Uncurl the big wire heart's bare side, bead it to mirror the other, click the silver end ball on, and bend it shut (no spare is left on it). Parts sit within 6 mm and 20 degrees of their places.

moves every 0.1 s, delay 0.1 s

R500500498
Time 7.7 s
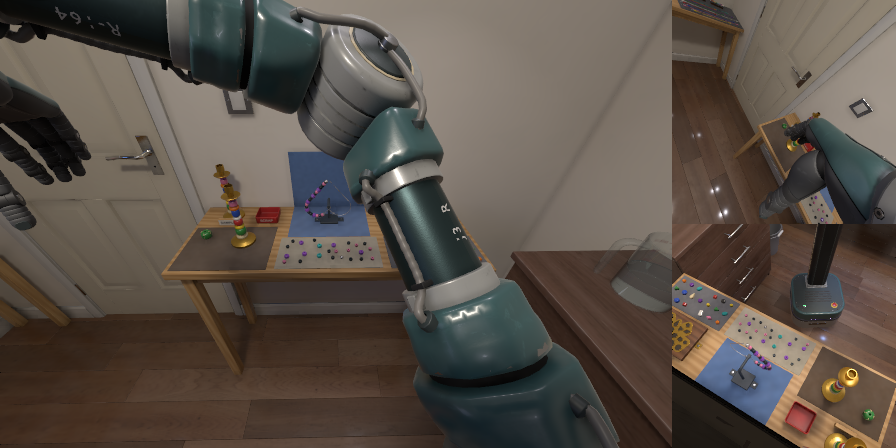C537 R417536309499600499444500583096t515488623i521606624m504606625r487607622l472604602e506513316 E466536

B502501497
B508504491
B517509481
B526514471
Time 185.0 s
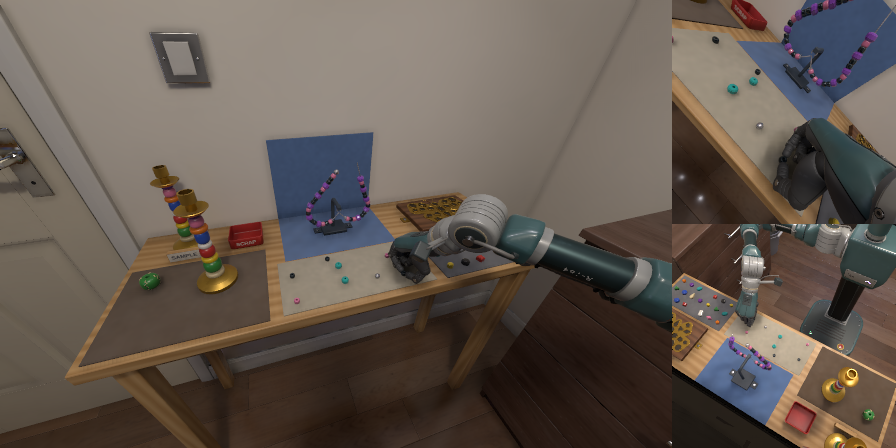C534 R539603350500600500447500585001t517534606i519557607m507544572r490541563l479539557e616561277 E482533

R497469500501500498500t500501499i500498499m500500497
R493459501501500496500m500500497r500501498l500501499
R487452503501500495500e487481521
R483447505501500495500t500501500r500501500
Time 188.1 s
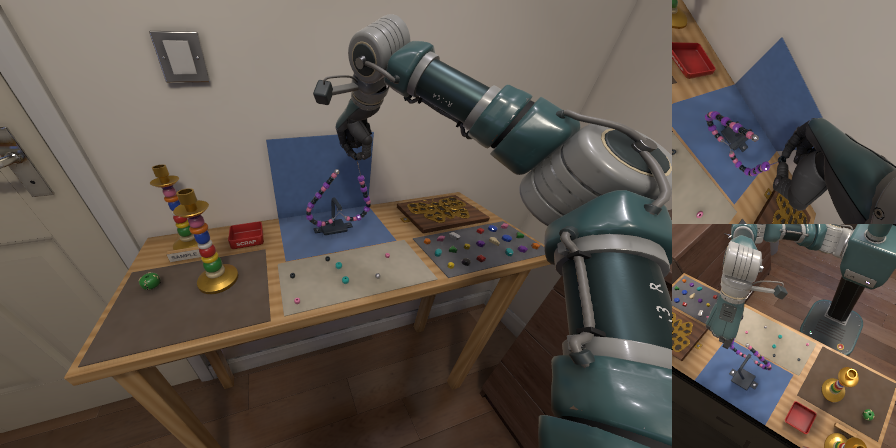C534 R513548386526596507448508585001t517535606i518556608m507544568r490541560l478541554e572530313 E482533

R501503499500500500500
R500503499
R500503499
R500502499
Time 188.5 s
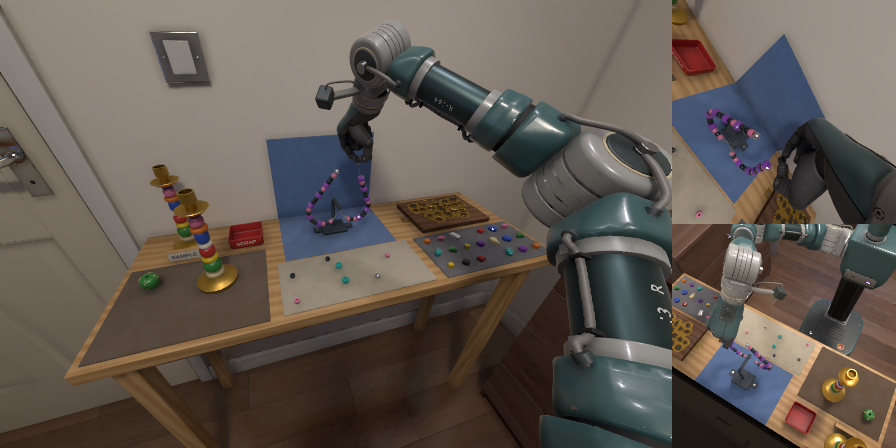C534 R514549386527596507448508585001t517535606i518556608m507544568r490541560l478541554e573531313 E482533

hold
hold
hold
hold
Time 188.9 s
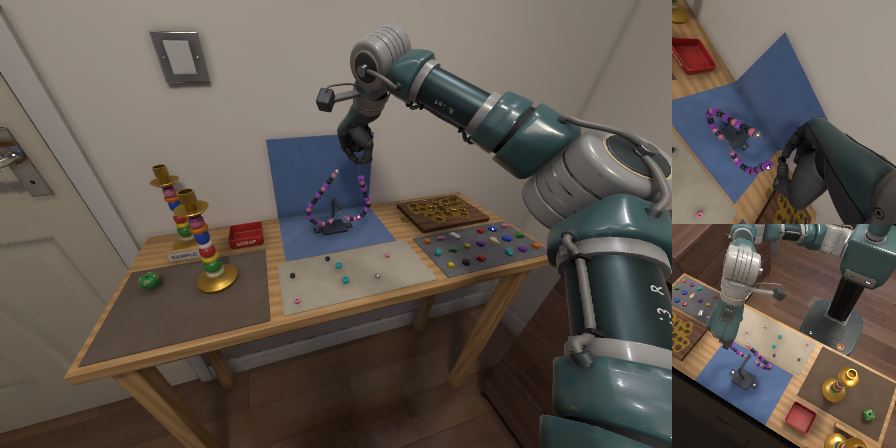C534 R514550386527596507448508585001t517535606i518556608m507544568r490541560l478541554e573532313 E482533

R499501498t500501500
R500502499i500499500
R500502499t500499500i500501500
Ri500502500
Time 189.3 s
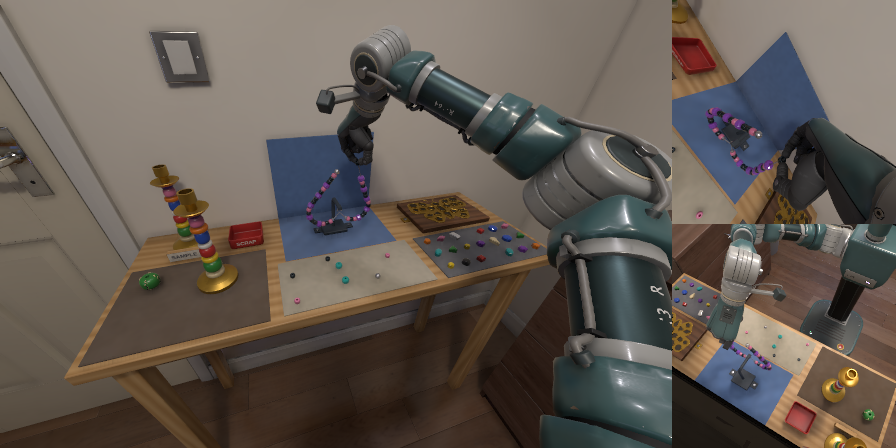C534 R514551386527596507448508585001t517534607i518557608m507544568r490541560l478541554e573532313 E482533

R499497498t500498500i500502500
R498493498t500497501i500503500
R495486498t500494500i499507499m500500501r500500501l500500501e494490498
R494482495t500496499m500500503r500500502l500500502e493489498
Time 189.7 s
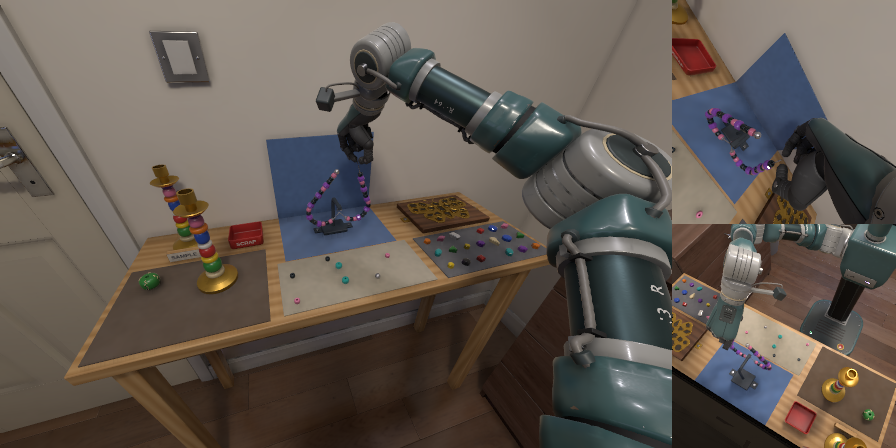C534 R514550386527596507448508585005t517532607i518559608m507544568r490541560l478541554e573532313 E482533

R496486484t500499499m500500505r500498503
R498495471r500498503l500500502
R499500459500500502500m500500503r500499503
R496504452499500505500r500501503l501498503
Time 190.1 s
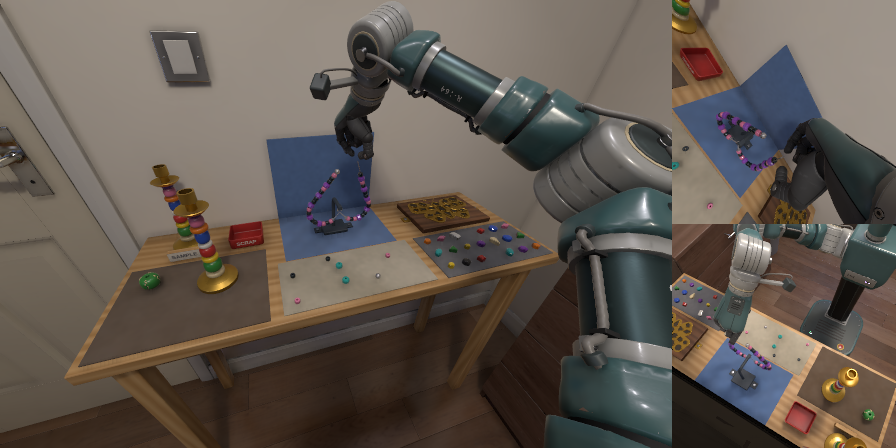C534 R512545378526596507448508585011t517529606i517565608m507544573r490539564l478541557e574528311 E482533

R489513454498500505500
R481522460498500505500
R473531471498500505500
R470536480498500505500
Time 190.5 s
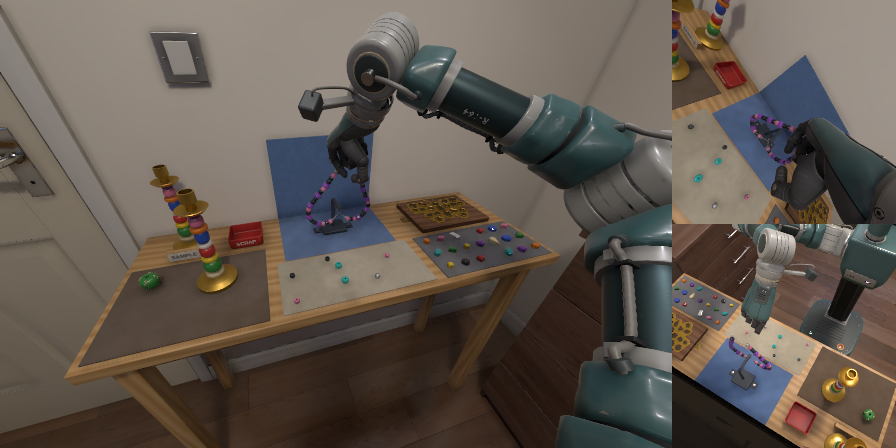C534 R507552360519598506447505585011t517529606i517565608m507544574r490540566l479539559e582531308 E482533

R468539486498500505500e495510508
R468538487498500506500e493509508
R468538487498500506500
R468538487499500505500
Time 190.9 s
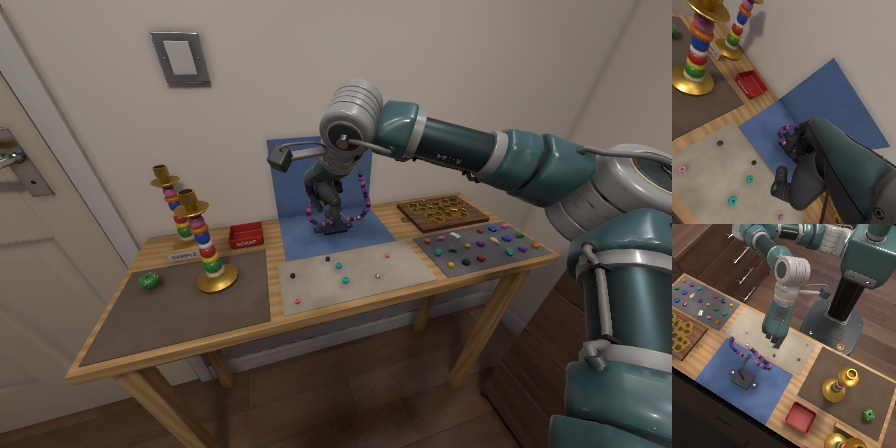C534 R495567355513599504447504585011t517529606i517565608m507544574r490540566l479539559e580535311 E482533

R468539488499500505500
R470539488499500505500
R477538490499500506500
R484536493499500505500
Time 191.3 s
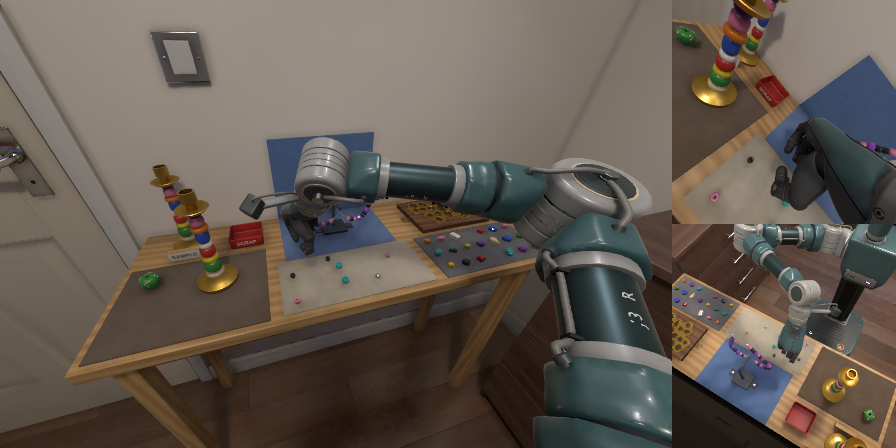C534 R481585350505600501447501585011t517529606i517565608m507544574r490540566l479539559e575541316 E482533

R493529496499500503500
R497521498
R500511499500500501500
hold
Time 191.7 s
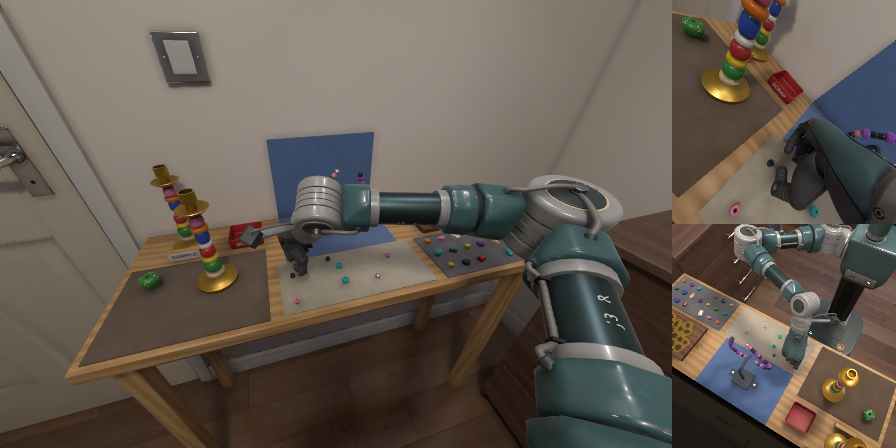C534 R478596349501600500447500585011t517529606i517565608m507544574r490540566l479539559e573547318 E482533

hold
hold
R499499499
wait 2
R497507497
R495513495500501500500
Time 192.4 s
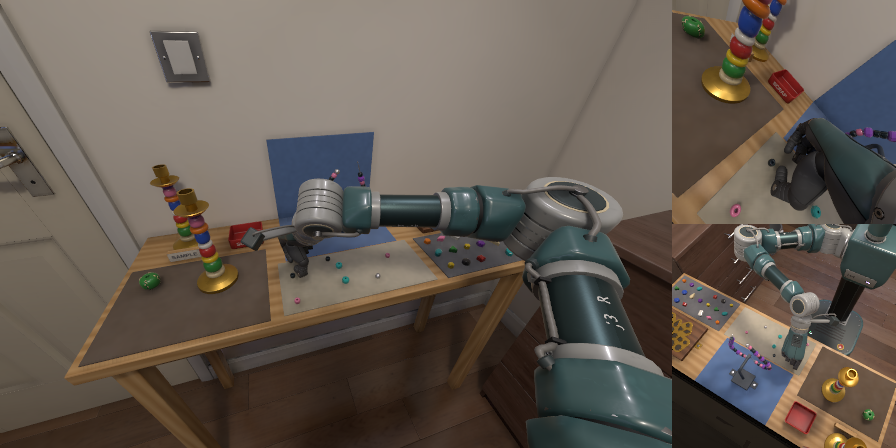C534 R478597349500600500447500585011t517529606i517565608m507544574r490540566l479539559e574547318 E482533

R496515495e497503502
R499511498
R500507499
R500505499
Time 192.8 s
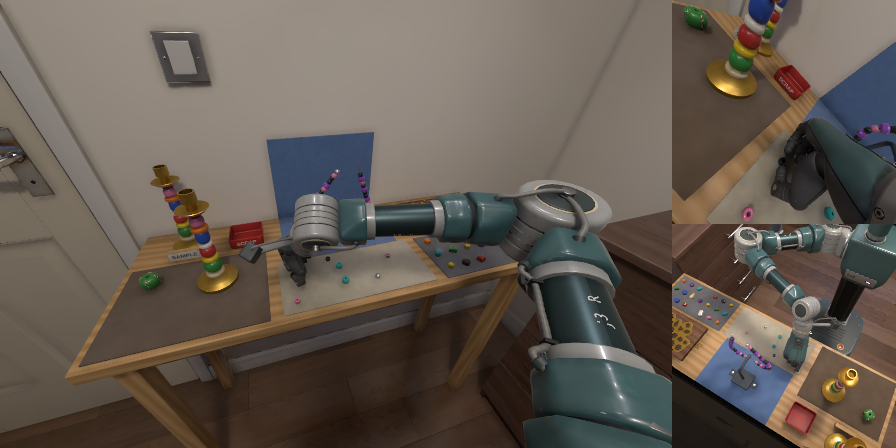C534 R476602348500600500448500585011t517529606i517565608m507544574r490540566l479539559e573549319 E482533

hold
hold
hold
Rt500505500i500495500
hold
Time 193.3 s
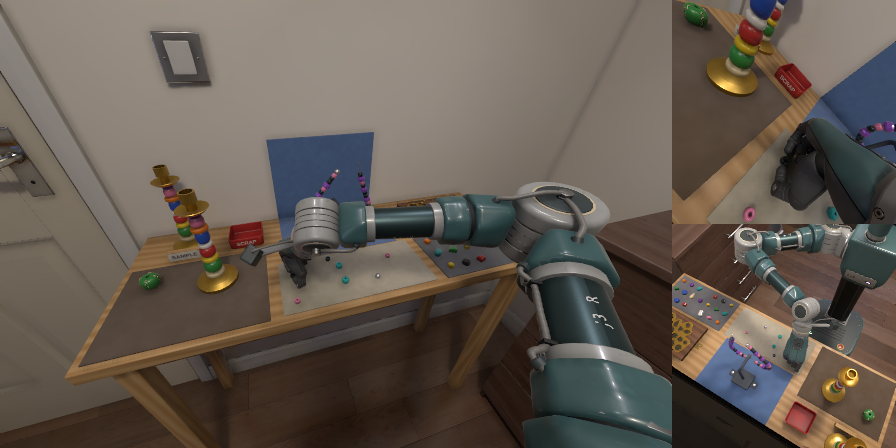C534 R476603348500600500448500585010t517529606i517565607m507544574r490540566l479539559e573549319 E482533

hold
Ri500495500
hold
Rt500501500i500495500
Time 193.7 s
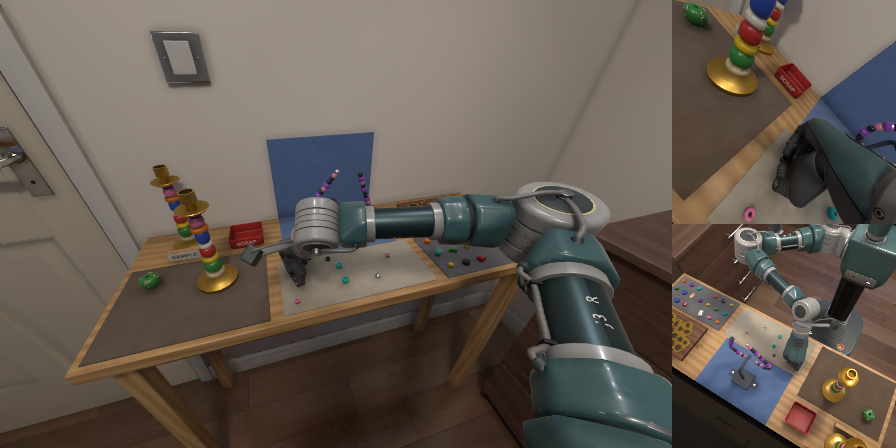C534 R476603348500600500448500585003t517534606i518560608m507544574r490540566l479539559e573549319 E482533

Rt500499500i500499500
Rt500501498i500498498m500500499r500500498l500500499
R499497499t501502498m500500497r500500497l501500497
R499490499t501504498i501497498
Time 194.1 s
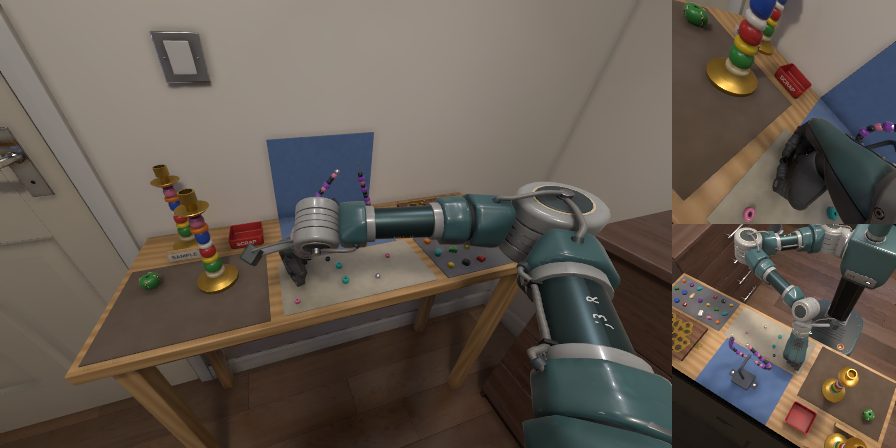C534 R476603348500600500448500585002t517533606i519557607m507544573r490540565l479539559e573549319 E482533

R500479499501500499500m500500497r500500497l501500497
R503468500501500498500m500500497r500500497
R510460504501500496500i500497499m500500497l500500498
R519455508501500495500m500500497r500500497l500501498
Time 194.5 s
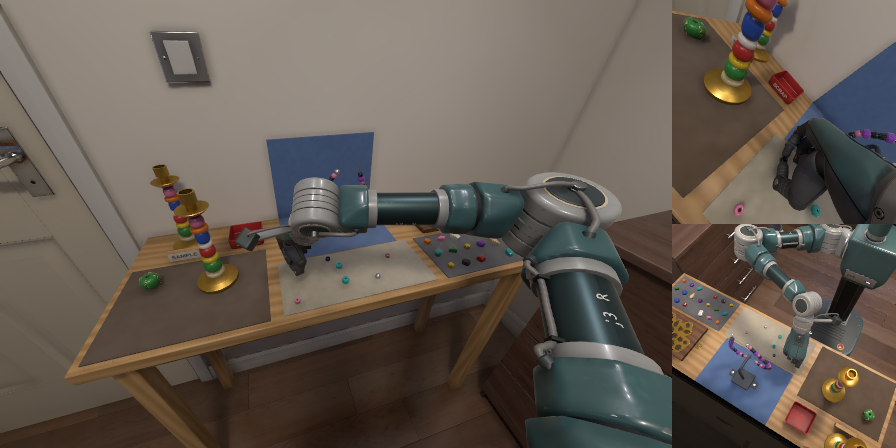C534 R477593348502600501447500585001t518535605i519557607m507544569r491540561l479539555e573546318 E482533

R527453510501499495500m500500497
R531453511501500495500
R531453512502500495500i501496499m500501498r499501498l500501499
R530454512502500495500e512484487
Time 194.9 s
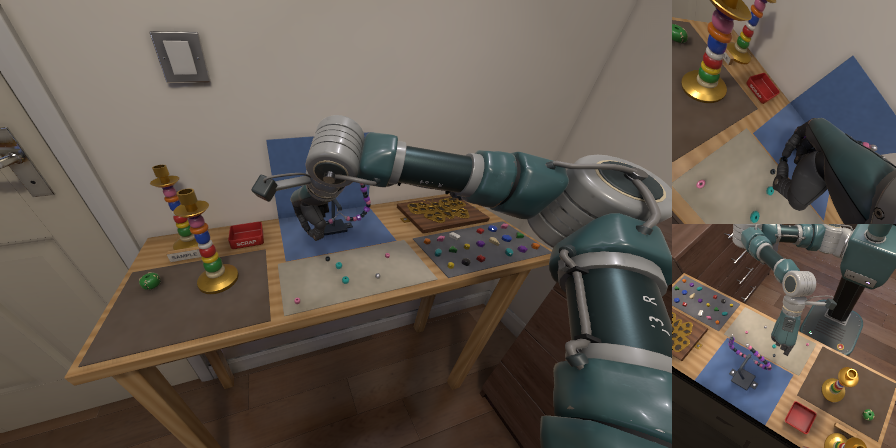C534 R489574353509600502447503585001t518535605i519557607m507544566r491540559l479540553e578539314 E482533

R531454512501500495500
R532454511501500494500
R530456515501500494500t500503499r500502499
R528459522501500495500
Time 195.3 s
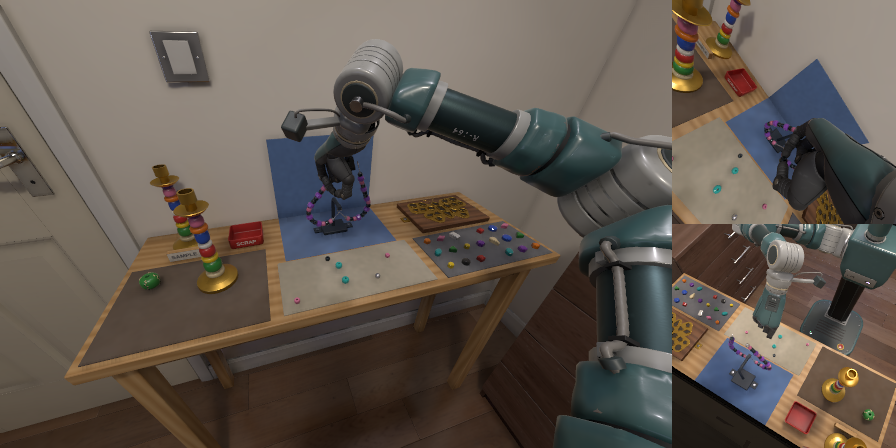C534 R503555358516599504447505585001t518535605i519557608m507545565r490541558l479541553e582533309 E482533

R522468534502500495500
R513481545502500495500
R506494547502500495500
R502502541502500495500
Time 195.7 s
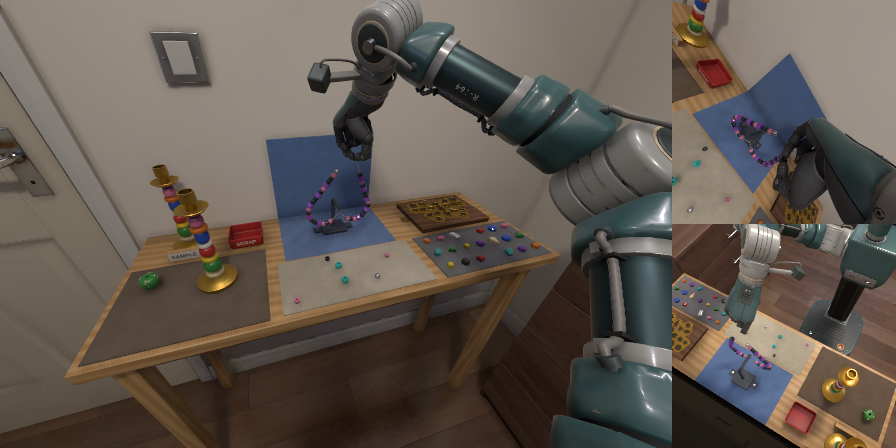C534 R511544374523597506448507585001t518535606i519557608m507545565r490543557l479541553e578529310 E482533

R501506529501500496500
R501508515501500498500
R501507505
hold
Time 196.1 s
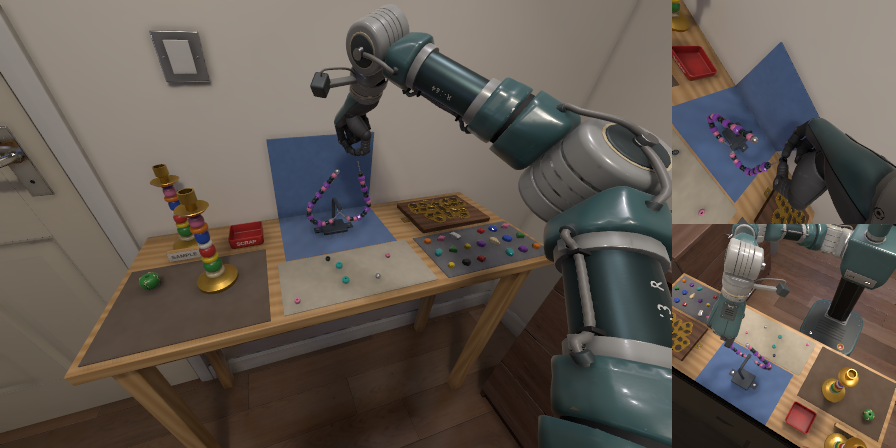C534 R512546385527596506448509585001t518535606i519557608m507545565r490543557l479541553e571529313 E482533

R499500499
hold
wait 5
R500503499
R500506499e504500498
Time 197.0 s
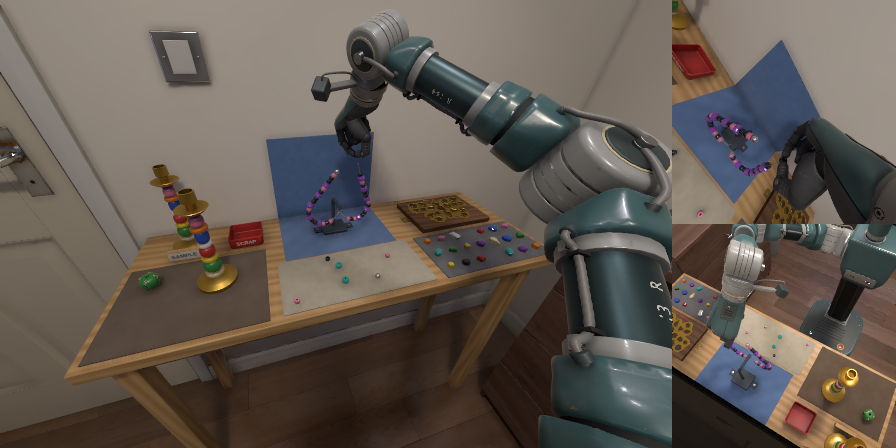C534 R512547385527596507448508585001t518535606i519557608m507545565r490543557l479541553e571530313 E482533

R501506499e504501499
R501504498
R501505499
R501505500
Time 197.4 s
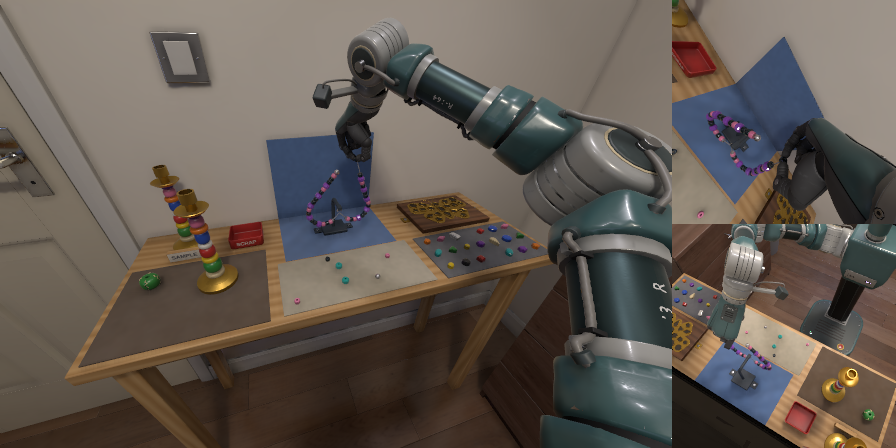C534 R513549385527596507448508585001t518535606i519557608m507545565r490543557l479541553e573530313 E482533

hold
hold
R499499498
hold
hold
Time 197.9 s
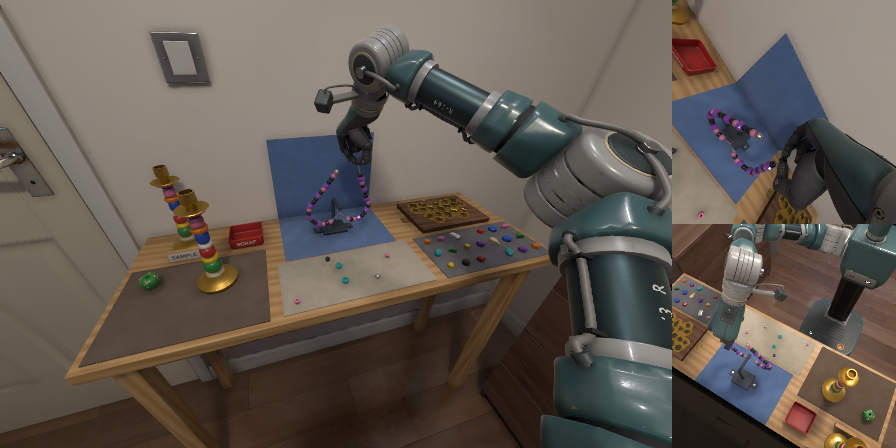C534 R513551386527596507448508585001t518535606i519557608m507545565r490543557l479541553e573531313 E482533

hold
R500501499t500501500i500498499
R500502499t501500500i500499500
R500502499t500499500i500501500
Rt500498500i500502500
R499497498t500497500i500503499
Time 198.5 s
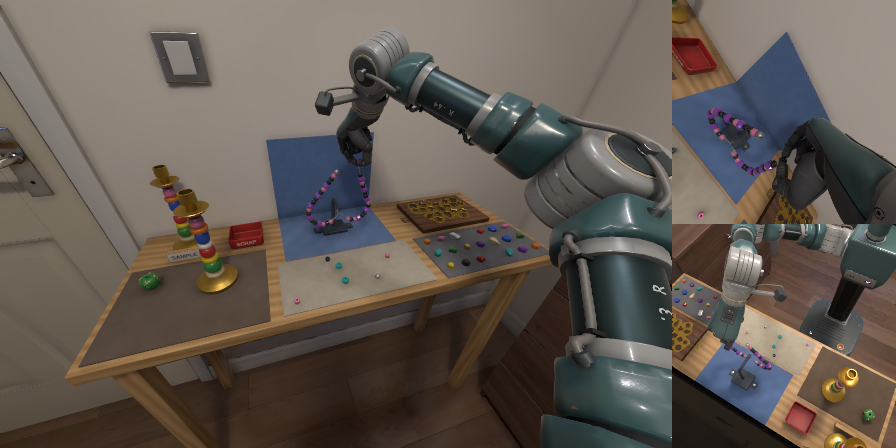C534 R513552386527596507448508585003t518534606i519558608m507545565r490543557l479541553e573531313 E482533

R498493498t500497501i500503500
R495486498t499496500i499506500m500499504r500500502l500500502
R495482495m500499506
R501486483m499499507r500497504l501497503
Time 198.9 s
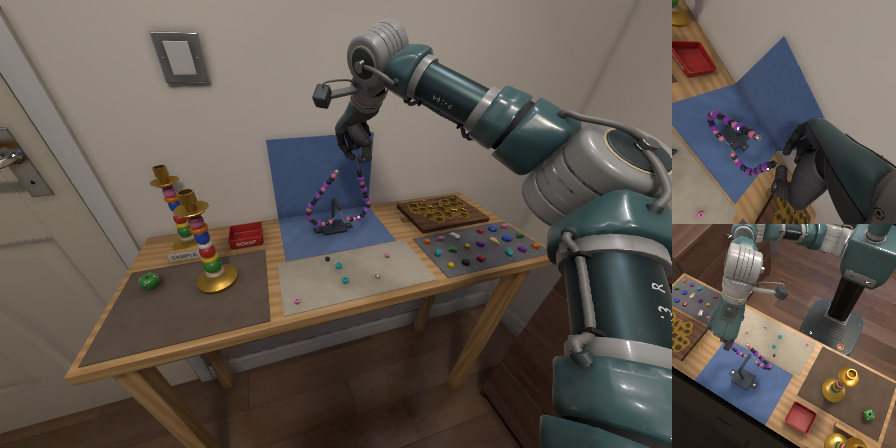C534 R512548385527596507448508585009t518529606i518563608m507544567r490543558l478541554e572530313 E482533

R510495469500500502500m499500505r500499503l501498503
R519505459499500504500m500500503l501499503
R524513455498500506500m500500502r500500502l500500502
R524529465498500506500r500500502l500500502
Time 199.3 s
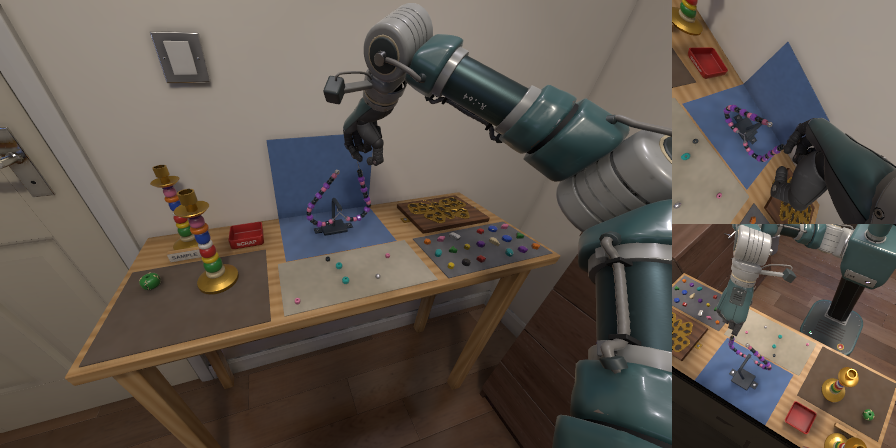C534 R518547372523597507448507585011t517528606i518565608m506543573r490541562l479539557e581531309 E482533

R522543478498500507500r500500502
R519553491497500507500r500500502e533530481
R518554498497500507500l500500501
R517555501498500506500
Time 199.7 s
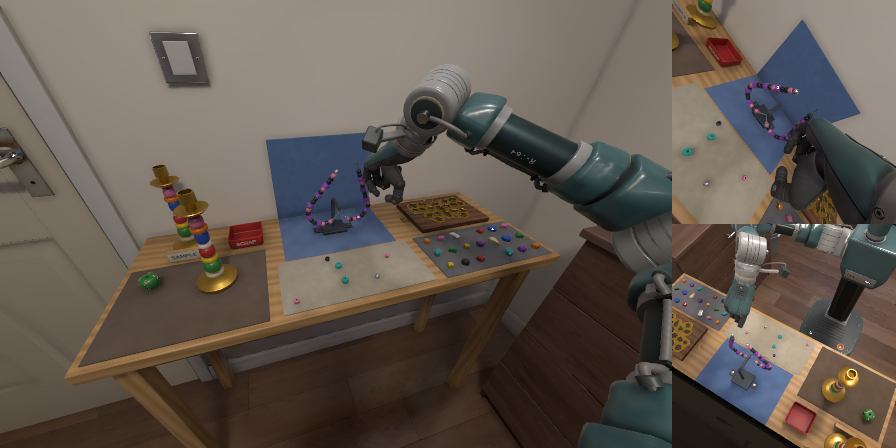C534 R526566365513599504447504585011t517528606i518565608m506543574r490541565l479539559e597542301 E482533

R517554501498500506500r500499501
R514551500498500507500
R510544500499500507500
R505534500499500505500
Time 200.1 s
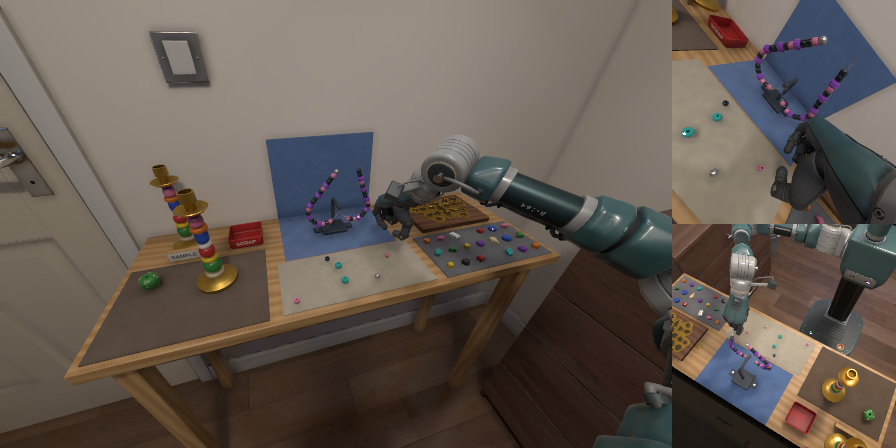C534 R532588366504600501447501585011t517528606i518565608m506543574r490540566l478539559e606553294 E482533

R501524499
R499513499500501501500
hold
hold
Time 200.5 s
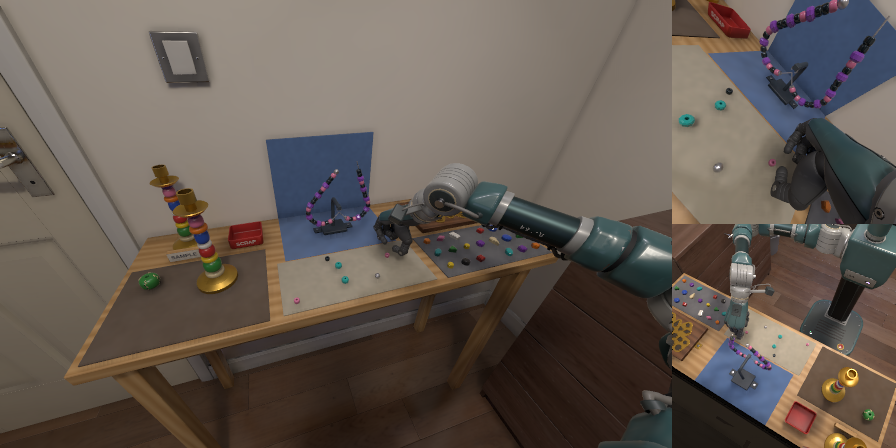C534 R533597366500600500448500585011t517528606i518565608m506543574r490540566l478539559e608557291 E482533

hold
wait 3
R498506497
R496513495500499500500
R497515496
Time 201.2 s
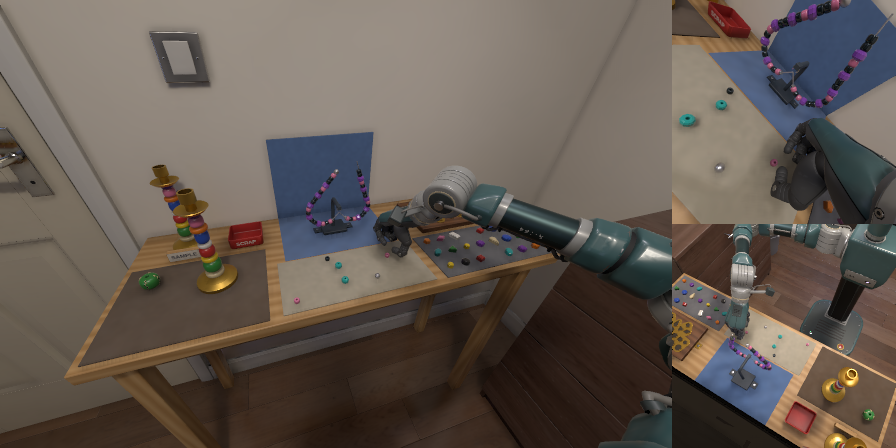C534 R533598366500600500447500585011t517528606i518565608m506543574r490540566l478539559e608557291 E482533

R498511498
R499508499
R499505499
hold
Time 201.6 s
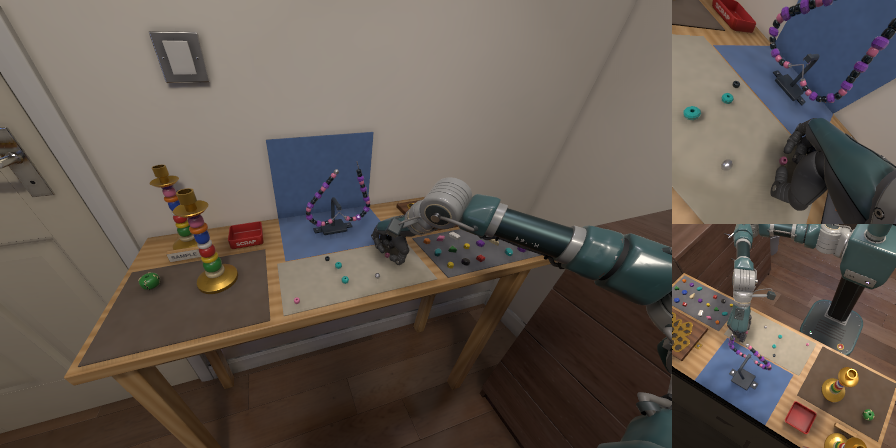C534 R532603365500600500447500585011t517528606i518565608m506543574r490540566l478539559e608558291 E482533

hold
Rt500503500i500497500
Rt500505500i500495500
hold
Ri500495500
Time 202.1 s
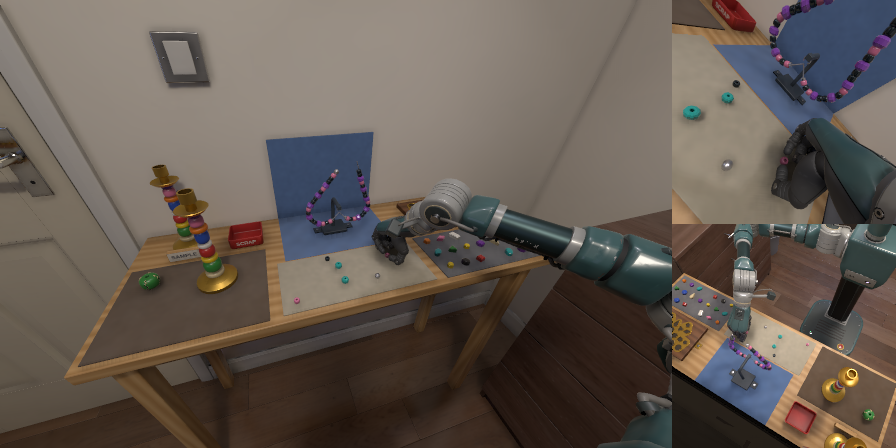C534 R532603365500600500447500585006t517532606i518562608m506543574r490540566l478539559e608559291 E482533

Rt500502500i500495500
hold
Ri500498500
Ri500499499
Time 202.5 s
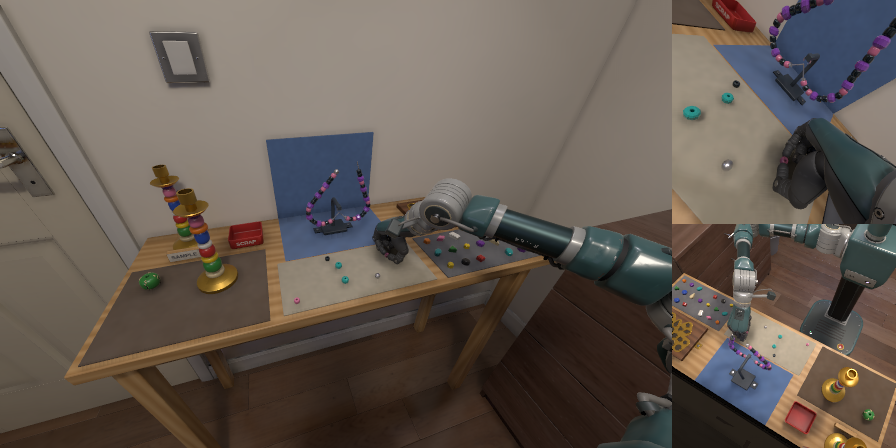C534 R532603365500600500447500585002t517534606i518558608m506543574r490540566l478539559e608559291 E482533

R500499499t501502498i501497498m500500497r500500497l501501498
R500493499
R500485499t501503499i501496499m500500497r500500497l501501497e499493500
R498473499501500498500t500503499m500500497r500500497
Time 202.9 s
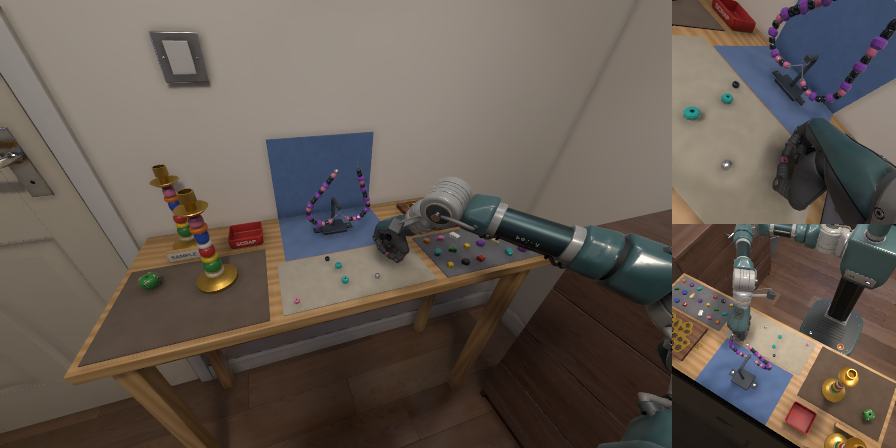C534 R532602365500600500447500585001t518534605i519557607m506543571r490540563l479539558e608558291 E482533

R496463499501500496500m500500497r500500497l500500498
R491454499501500495500t500504499i500496499m500500497r500500497l500500498
R488447499502500494500m500500497l500500498
R486444498502500494500
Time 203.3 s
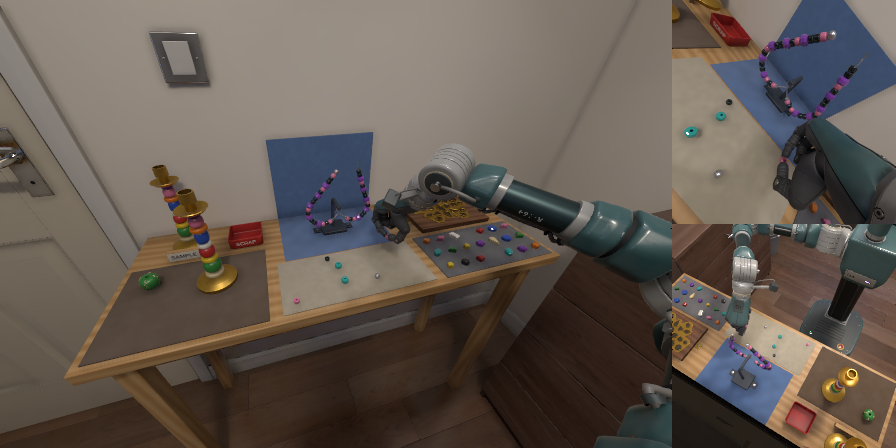C534 R530586365505600501447502585000t518534606i519556608m506543568r490540560l479540555e606554294 E482533

R485443498501500494500i501496498m500501498r500501498l500501498
R484444498501500495500e478472515
R484444499502500495500e476469513
R483446504502500494500m500500499r499501499l500501499e472469514
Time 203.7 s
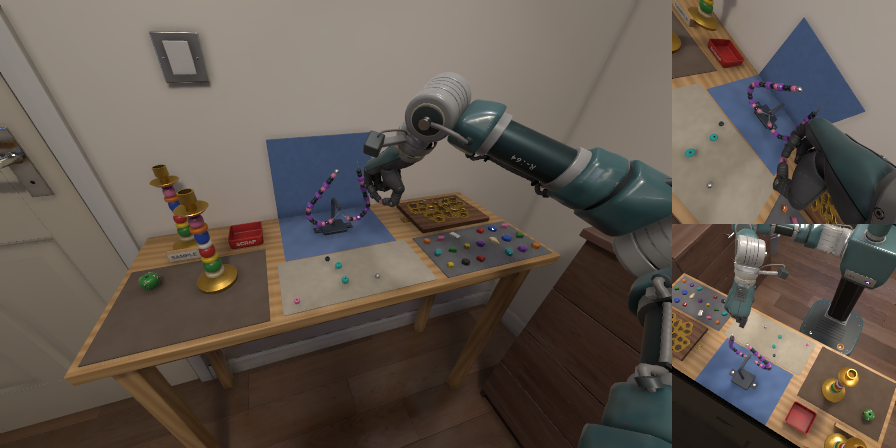C534 R525562365513599504447504585001t518534606i519556608m506544565r490541558l479541553e598543300 E482533

R481450511502500494500e466470516
R478465526501500494500e461476519
R477481538501500494500e458482520
R480496540502500495500
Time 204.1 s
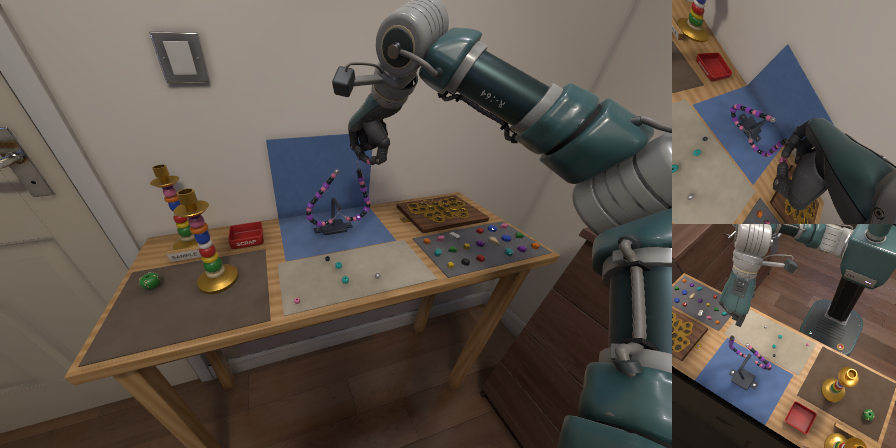C534 R517544373521598505448507585001t518534606i519556608m506544564r490542557l478542552e584531307 E482533

R486503533503500495500
R494507520
R498508510
R500505502
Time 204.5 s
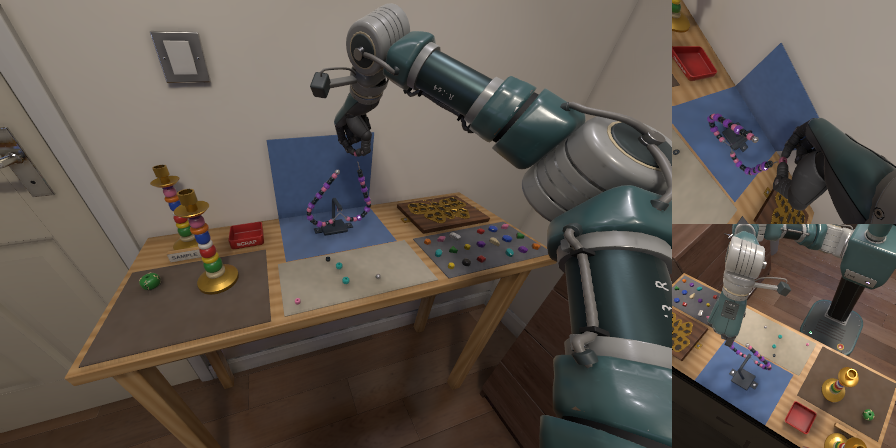C534 R512546385527596507448508585001t518534606i519556608m506544564r490542557l478542552e571528312 E482533

hold
hold
hold
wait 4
R500503499
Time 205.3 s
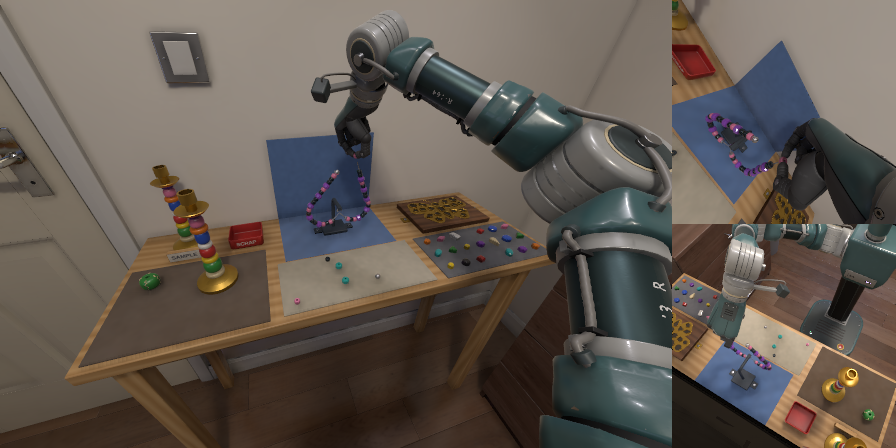C534 R512547385527596507448508585001t518534606i519556608m506544564r490542557l478542552e572529313 E482533

R501506500
R501506500
R501504499
R501504499
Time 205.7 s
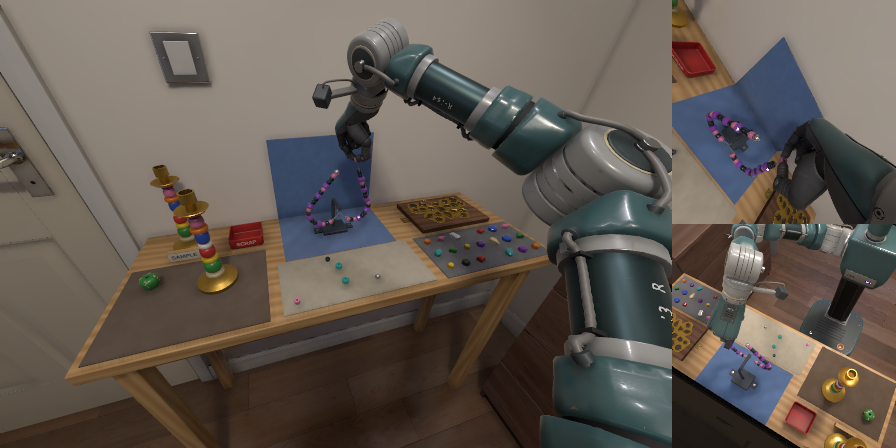C534 R513549385527596507448508585001t518534606i519556608m506544564r490542557l478542552e572530313 E482533

R501505499
hold
hold
hold
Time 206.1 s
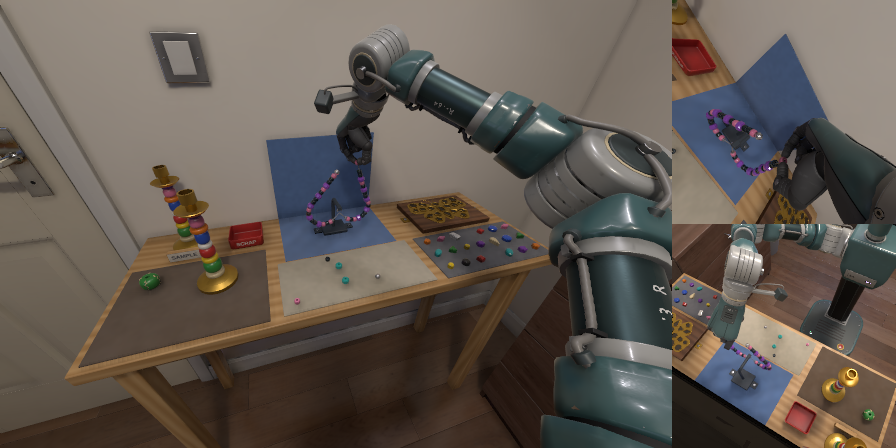C534 R513551386527596507448508585001t518534606i519556608m506544564r490542557l478542552e573531313 E482533

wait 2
R500500499t500502499i500498498
R500501499t500499500i500499500
Ri500501500
Rt500498500i500502500
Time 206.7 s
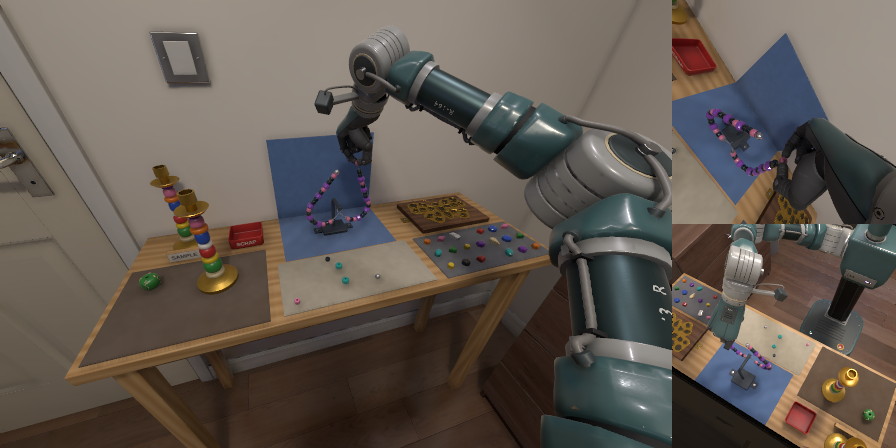C534 R513551386527596507448508585002t517534606i519557608m506544564r490542557l478542552e573531313 E482533

R499498498t500498500i500503500
R498495498t500497500i500503500
R496487498t500495501i499507500m500499504r500500502l500499502
R495482495t500497500m500500506r500500504l501497503
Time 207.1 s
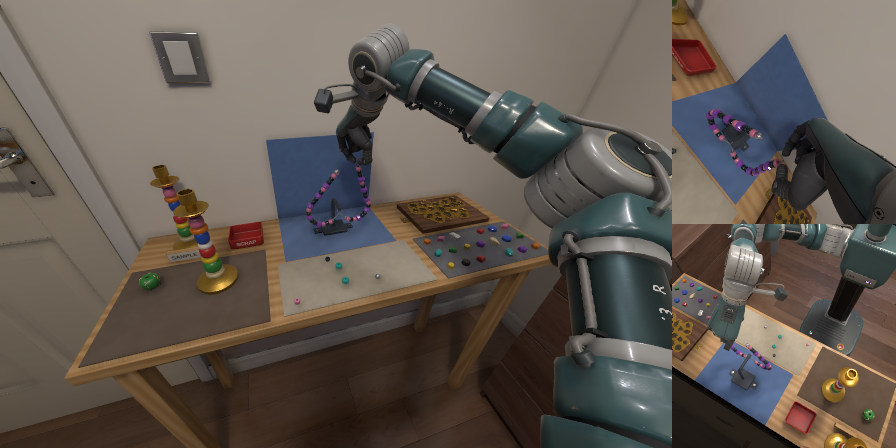C534 R513550385527596507448508585007t517531606i519560608m506544565r490542557l478541552e573531313 E482533

R500486484500499500500m500499507r500499503l501498504
R507494471499500501500m500500505r501498504l500500502
R513499458499500503500m500500504r500498503l500500502
R515501450499500505500r500499503l500500502
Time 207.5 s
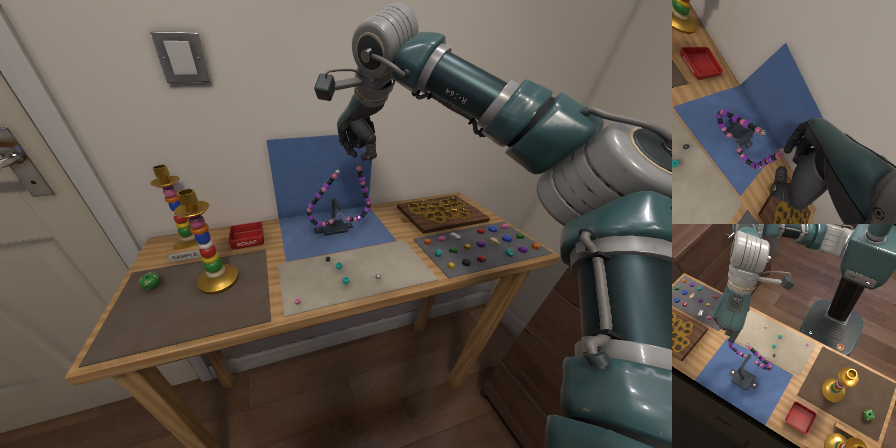C534 R514546377526596507448508585011t517528607i518566608m506543572r490540562l478540556e575529311 E482533

R515509449498500506500r500500502e540513478
R514520453498500506500l501500502
R512534464498500506500r500501501
R509544475497500506500r500501501
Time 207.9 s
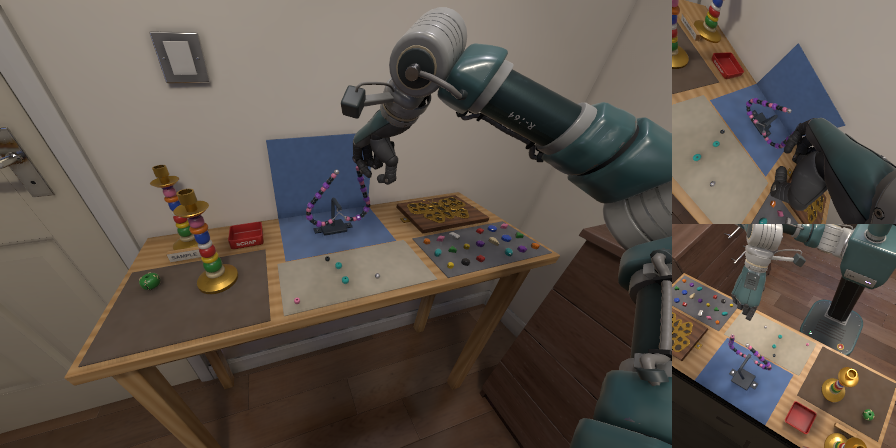C534 R520551358518598506447504585011t517528606i518566608m506543574r490539565l479539558e591534303 E482533

R507551483497500506500r500501501l500500501
R506553487498500505500
R505553488498501505500
R505552488498500506500
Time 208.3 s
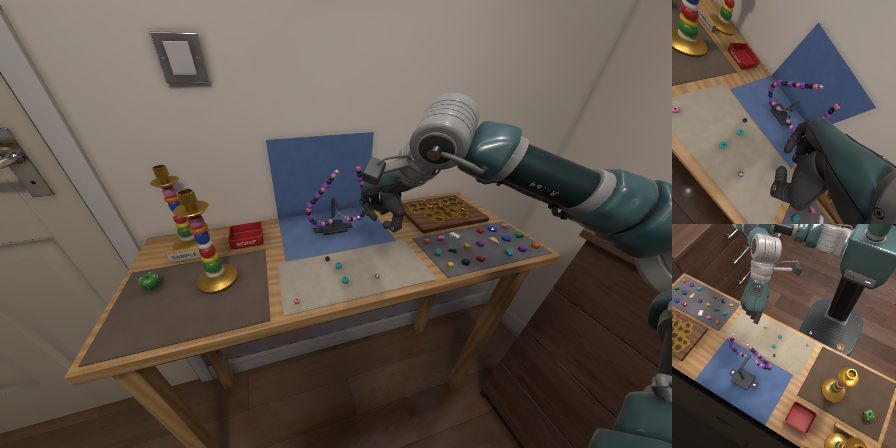C534 R523573351510599503447503585011t517528606i518566608m506543574r490540566l479539559e602546296 E482533

R504548491498500506500
R503543494498500506500
R501533496499500504500
R500523498500500502500e506505492
